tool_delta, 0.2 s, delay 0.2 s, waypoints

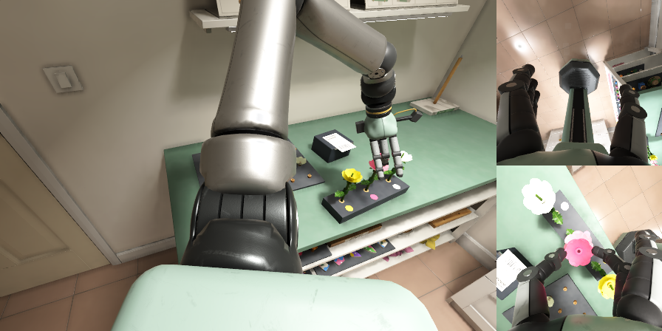R 399 422 531, 35 93 -9, -15 -4 -99, 39, tips 0 -29 145, 23 87 141, 0 27 147, -23 93 137. L -434 311 -89, 0 100 0, 7 0 100, 126, tips 0 76 145, 23 -74 147, 0 -74 147, -23 -74 147. Base. Head -86 41. Camera 605, 0 65 76, 100 0 0

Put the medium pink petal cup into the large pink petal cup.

R504500502500501500486t500505499i500500500m500493498r500501500 L501500500500500500500 B500500500 E501500
